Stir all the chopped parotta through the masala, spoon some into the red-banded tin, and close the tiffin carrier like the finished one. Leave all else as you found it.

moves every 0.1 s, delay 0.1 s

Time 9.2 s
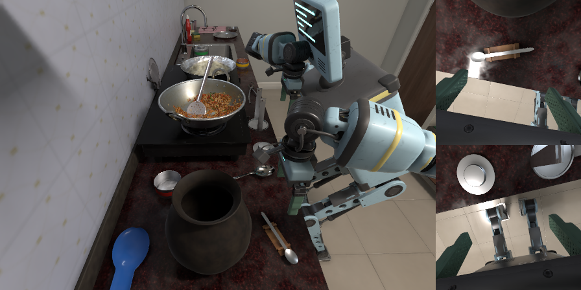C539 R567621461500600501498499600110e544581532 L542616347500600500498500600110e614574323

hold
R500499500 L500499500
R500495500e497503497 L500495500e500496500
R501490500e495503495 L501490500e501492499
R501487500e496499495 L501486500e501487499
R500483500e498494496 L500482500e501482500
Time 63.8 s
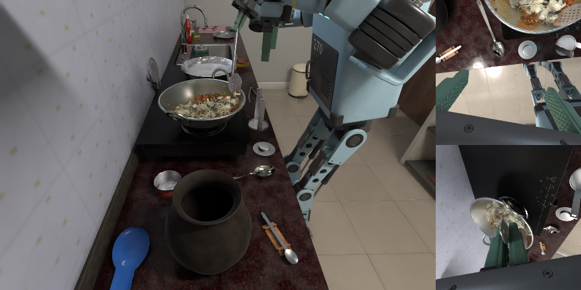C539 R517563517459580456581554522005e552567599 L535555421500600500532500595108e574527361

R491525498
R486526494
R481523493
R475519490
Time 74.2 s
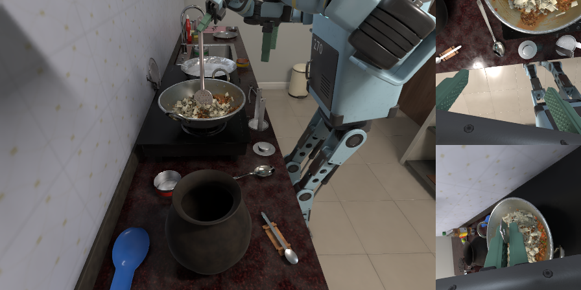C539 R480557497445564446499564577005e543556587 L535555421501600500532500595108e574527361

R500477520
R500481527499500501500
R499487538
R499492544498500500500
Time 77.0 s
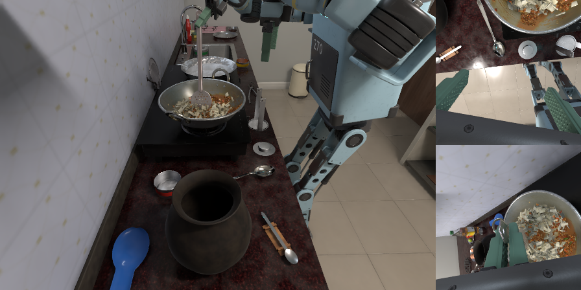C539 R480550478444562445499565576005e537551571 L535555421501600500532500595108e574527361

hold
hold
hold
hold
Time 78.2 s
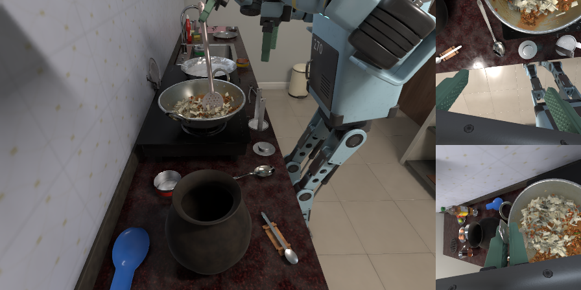C539 R486541458454569444479553582005e536540555 L535555421500600500532500595108e574527361

R510491468507490502500
R504506483504494501500e501501482
R498519499
R492526510
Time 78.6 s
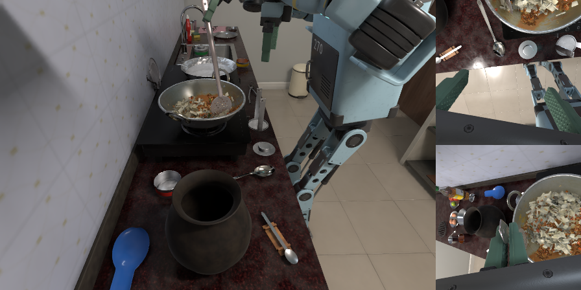C539 R490540447460573445468545583005e537534541 L535555421501600500532500595108e574527361

R489522517
R485520522
R481516526
R478512531
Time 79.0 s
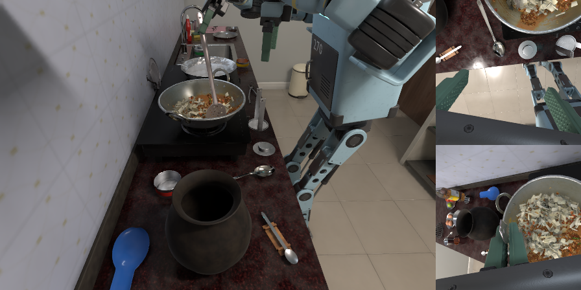C539 R484550455460572444468547582005e535542547 L535555421500600500532500595108e574527361

R475508534502500501500
R475505534
R477502532
R479500528
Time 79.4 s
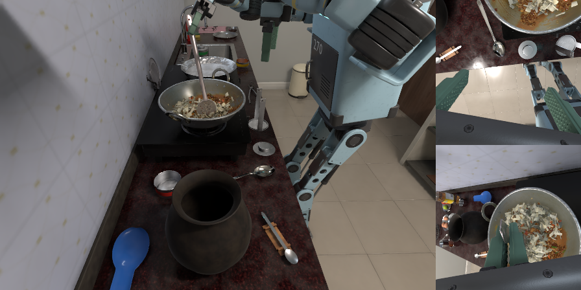C539 R474553469461573443468547582005e535545556 L535555421500600500532500595108e574527361

R481497526
R484488521
R488480517
R491476515501501502500
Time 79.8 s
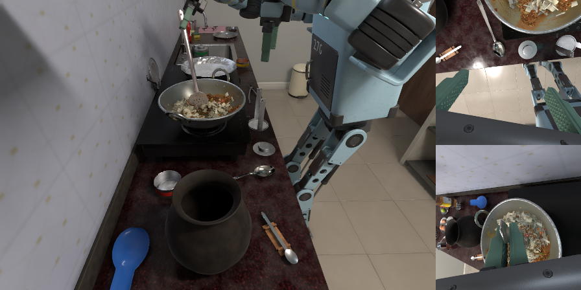C539 R466549479461573444468546583005e536544560 L535555421501600500532500595108e574527361

R493477518498501503500
R495486529494502504500
R497496540490502505500
R497502548488502506500
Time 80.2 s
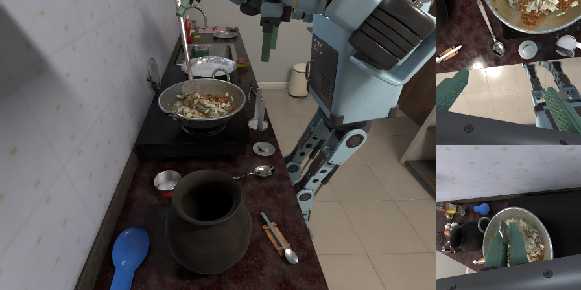C539 R463542489456568441467549581005e537541565 L535555421500600500532500595108e574527361

R498503551487502506500e514532546
R498502549487501505500
R498503544489501505500
R499512530493501504500
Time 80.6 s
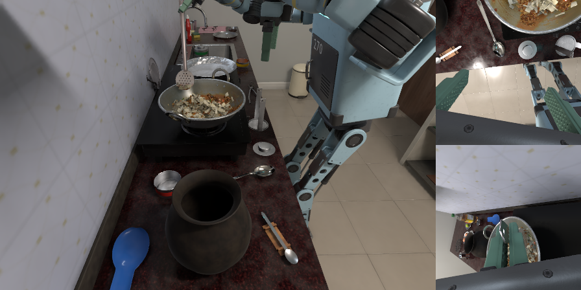C539 R462543511449551431464561571005e543554585 L535555421500600500532500595108e574527361

R500519515496501502500
R502524501
R505527493
R510527486501500500500
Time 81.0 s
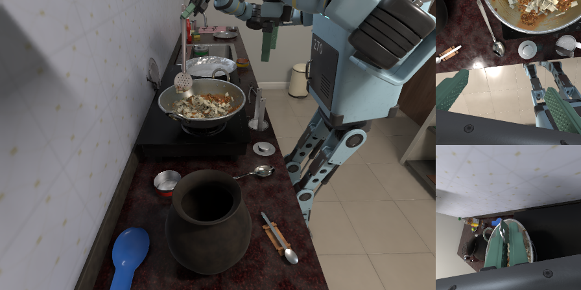C539 R463551516447544428463565567005e548563593 L535555421500600500532500595108e574527361

R513525482
R516518477
R521514471
R524510466
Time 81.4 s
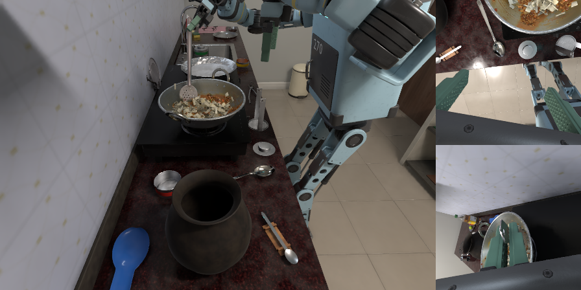C539 R469560508446545429463564568005e550569594 L535555421501600500532500595108e574527361

R524506465
R524503466499498498500
R522501470
R520497472
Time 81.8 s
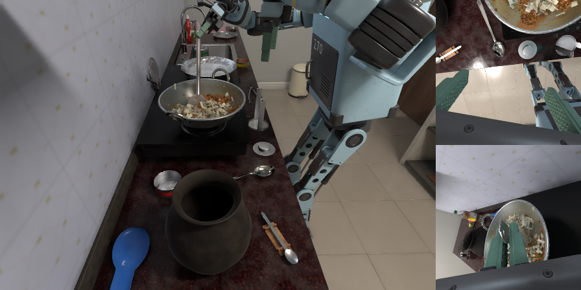C539 R480563494446546429464563568005e548571591 L535555421501600500532500595108e574527361

R518493475
R514483480
R510475486
R507475491
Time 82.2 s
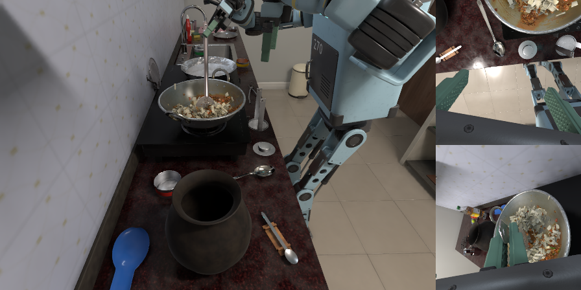C539 R486558484447546429463563568005e545569585 L535555421501600500532500595108e574527361

R504482494
R502490497
hold
hold
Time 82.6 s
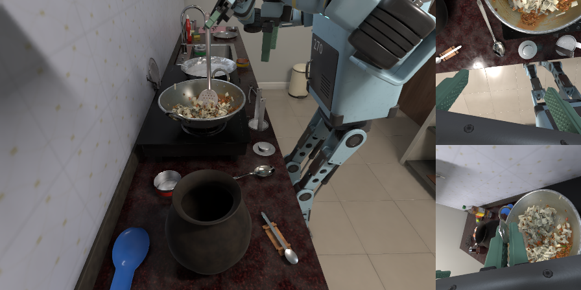C539 R488551482448546428463564567005e543565583 L535555421500600500532500595108e574527361

hold
R500499500
hold
hold
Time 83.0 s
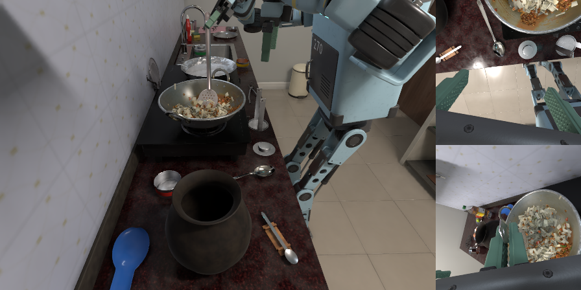C539 R488551482448546428463564567005e543565583 L535555421500600500532500595108e574527361

hold
hold
hold
hold
